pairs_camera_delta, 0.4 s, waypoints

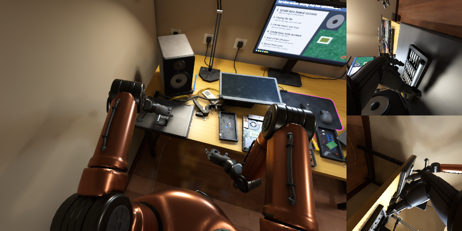R 209 180 828, 18 -31 93, -97 -18 13, 61, tips 12 -11 103, 13 89 104, 5 36 62, -8 34 55. L -50 -9 980, 13 11 99, -97 -21 15, 54, tips 13 6 105, 13 -84 105, 5 -37 58, -9 -34 51. Camera 836, 0 -58 -81

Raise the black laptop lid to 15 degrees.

R: grip=+1 thumb thumb_x=+0 thumb_y=+0 thumb_z=+0 index index_x=+0 index_y=+0 index_z=+0 middle middle_x=+0 middle_y=+0 middle_z=+0 ring ring_x=+0 ring_y=+0 ring_z=+0 | L: position x=-3 y=-1 z=-19 rotation rx=-0.5 ry=-0.4 rz=-4.0 grip=+6 thumb thumb_x=+0 thumb_y=+5 thumb_z=-1 index index_x=+0 index_y=-5 index_z=-1 middle middle_x=+0 middle_y=+0 middle_z=+4 ring ring_x=+0 ring_y=+0 ring_z=+4
